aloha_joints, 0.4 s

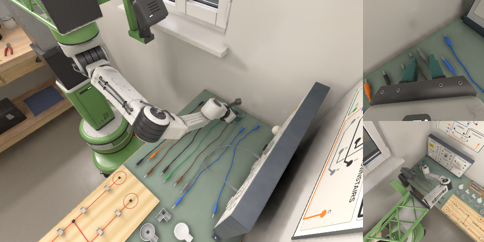R joints 11 84 -128 95 5 -21 -90, 826 406 909, 34 69 -64, 90 -44 0, 32. Torso joints 468. Base. Camera 994 -226 1691, -39 43 -81, 76 65 -2
[0.193, 1.473, -2.240, 1.663, 0.083, -0.359, -1.564, 0.34, 0.468, 0.000, 0.000, 0.000]

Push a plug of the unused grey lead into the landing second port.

[0.100, 1.403, -2.227, 1.505, 0.098, -0.329, -1.568, 0.34, 0.468, 0.000, 0.000, 0.000]
